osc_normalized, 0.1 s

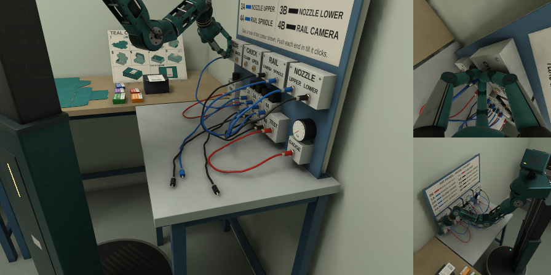R 663 -89 236, 51 -45 -74, -30 -89 34, 3, tips 0 -13 151, 2 1 146, -12 7 152. Base. Camera -360 -697 444, 73 50 -46, 58 -82 2

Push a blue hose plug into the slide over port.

[-0.007, 0.005, -0.006, -0.035, -0.033, 0.006, 0.69, 0.000, -0.012, 0.003, 0.020, 0.011, 0.008, -0.008, 0.004, 0.003, 0.000, 0.000, 0.000]
